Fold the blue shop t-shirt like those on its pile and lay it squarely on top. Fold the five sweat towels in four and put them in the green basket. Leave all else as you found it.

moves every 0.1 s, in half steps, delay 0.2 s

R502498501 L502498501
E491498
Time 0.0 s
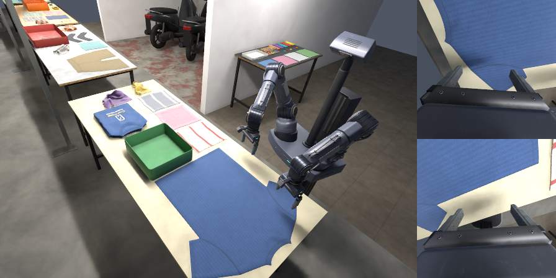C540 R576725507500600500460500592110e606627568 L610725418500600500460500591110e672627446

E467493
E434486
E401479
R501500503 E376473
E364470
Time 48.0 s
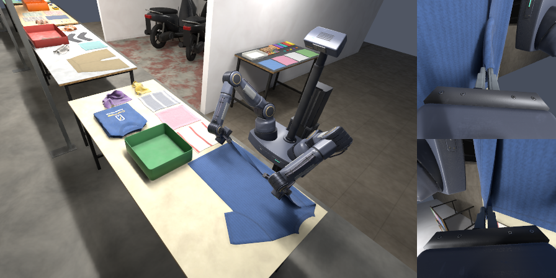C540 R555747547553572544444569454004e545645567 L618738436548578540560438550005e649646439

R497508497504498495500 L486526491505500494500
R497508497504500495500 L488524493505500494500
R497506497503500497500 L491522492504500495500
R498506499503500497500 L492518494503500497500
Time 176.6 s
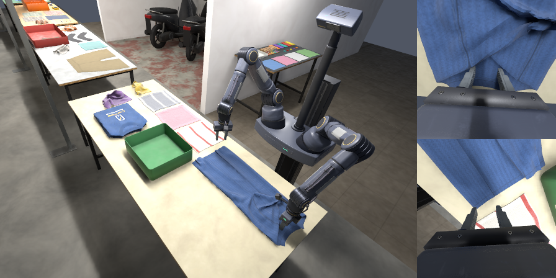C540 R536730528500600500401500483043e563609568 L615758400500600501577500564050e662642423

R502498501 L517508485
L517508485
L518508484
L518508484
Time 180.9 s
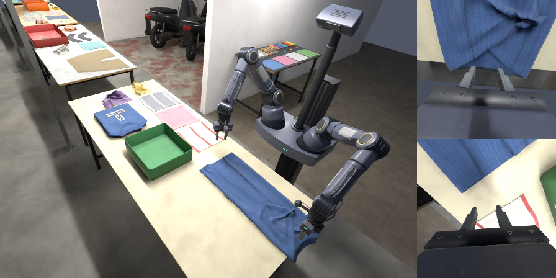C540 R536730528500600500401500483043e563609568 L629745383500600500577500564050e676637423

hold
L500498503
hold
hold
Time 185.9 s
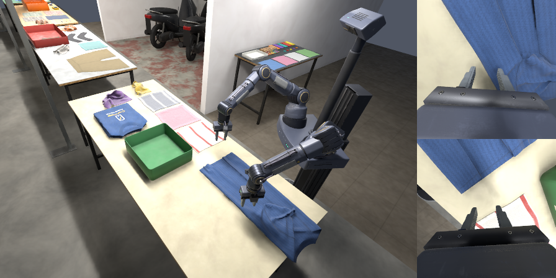C540 R536730528500600500401500483043e589635574 L566741417500600500599500511050e629635425

R498498476500494500500 B497504485
R497498478500494500500 B497503486
R497500480 B497503487
R499498484500496502500 B497503488
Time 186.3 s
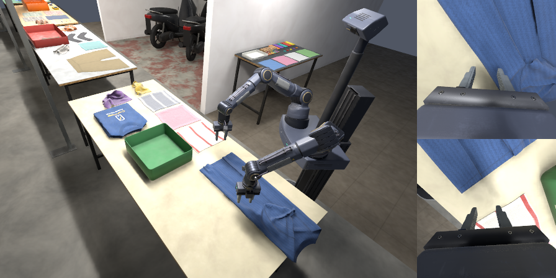C540 R536730528500600500401500483043e592638572 L562741422500600500600500506050e625635427

R498496484500496502500 B498503489
R498498486500496500500 B498502490
R500500488498496500500 B498502492
R500500492 B499501493
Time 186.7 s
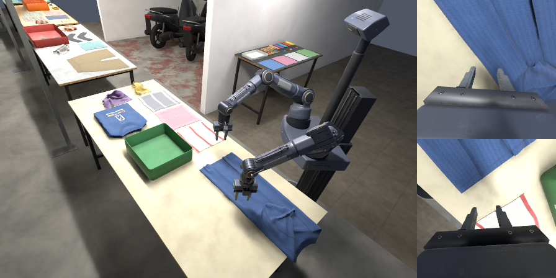C540 R536730528500600500401500484043e594640571 L559741425500600500600500502050e622635428

R500498494500498500500 B499501495
R500498496 B499501496
R502498496 B499501497
hold
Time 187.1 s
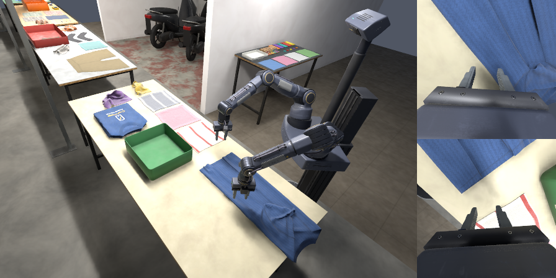C540 R536730528500600500401500483043e595641571 L558741428500600500600500500050e621635429

hold
hold
R504500500498504500500 L496498508500494502500
R508502500498506500500 L492498514500486502500
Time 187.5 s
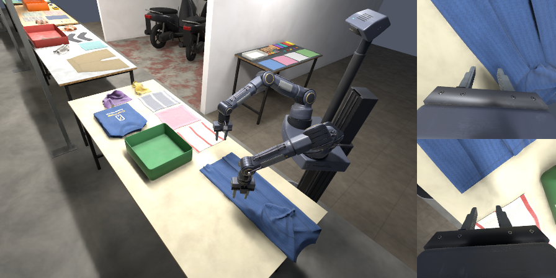C540 R536730528500600500401500484043e595642571 L557741428500600500600500499050e620635429

R510502500498508502500 L490500520502482502500
R508502500498510502500 L488500520502480502500
R510504498498510502500 L486500522500478504500
R510504498496510502500 L484500524500476504500
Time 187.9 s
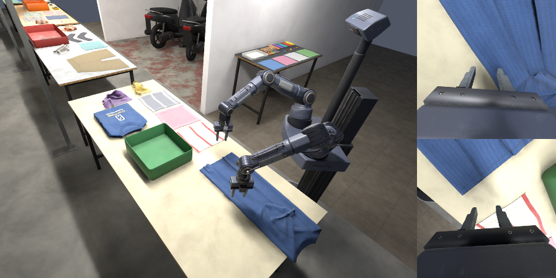C540 R537731528499600499401499489043e596641571 L555741431499600501600501509050e619635430

R512504498496512500500 L484500526502474504500
R510506500496512500500 L482500526502472504500
R512506498498512502500 L482500526502472504500
R512506498496514502500 L481500528502470504500
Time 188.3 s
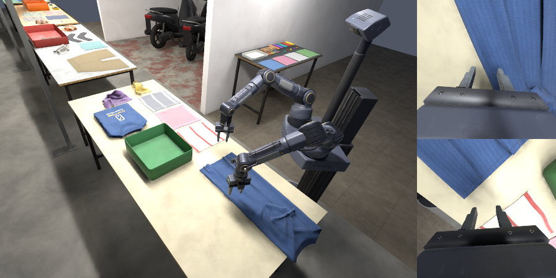C540 R539732527499600497400499497043e596639572 L551742436496600502596503528050e617635433

R514506498496516502500 L481500530502468504500
R514506500496516502500 L481500530502468504500
R514506498496516502500 L479500534502466504500
R514508498496516500500 L477500532500466506500
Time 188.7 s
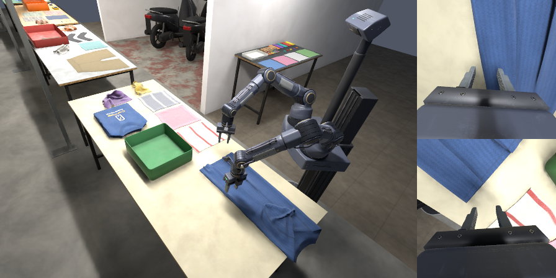C540 R541734526497600494400497508043e597638572 L547742441493600502587505549050e613635436

R514508496496516500500 L477500536502464506500
R516508498496518502500 L477500536502464506500
R516506498496518502500 L477500536502462504500
R514508498494518502500 L475502534502462504500
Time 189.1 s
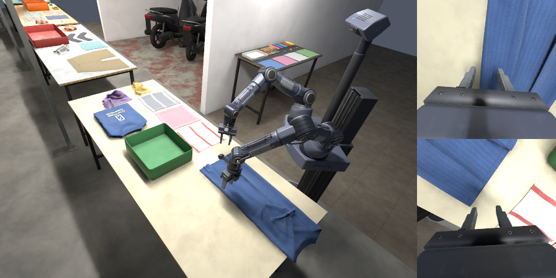C540 R543736525496600492402497520043e598636572 L542743448489599501572507569050e609635442

R514508496494518502500 L475502536502462506500
R516508496496518502500 L475502536502462506500
R516506496496518502500 L477500536502462506500
R516508498496518502503 L477500534502460506500
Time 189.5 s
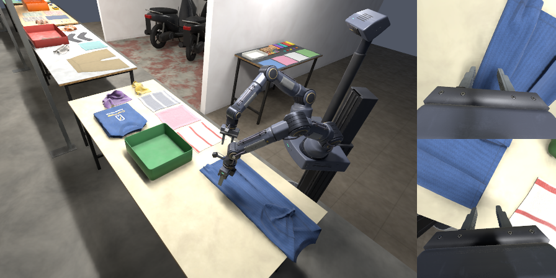C540 R546738524493599490405497531043e599634572 L536743454486599499552508585050e605635449

R514508498496516502500 L475500534502462506500
R514508496494518502500 L475502536502462506497
R514508496494518502500 L477502534502462504500
R516508498496516502500 L479500532502462504500
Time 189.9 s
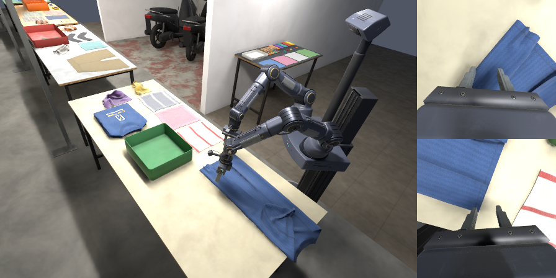C540 R549739524490599488410496543043e600632571 L531744462483598497526508596050e601635457

R514508498496516502500 L479500534502464506500
R514508498496516502500 L479500532502466506500
R514506498496516502500 L477500532502466506500
R512506498496516502500 L479500530502466504500
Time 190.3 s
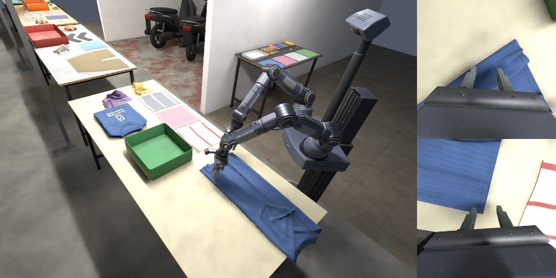C540 R552742522487598486417497556046e602630569 L525745469481598493495506600047e597637467

R512506496496514500500 L481500530502468504500
R512506498496514500500 L482500526502470504500
R514506498496514502500 L482500526502470504500
R512504498496514502500 L484500524502472504500
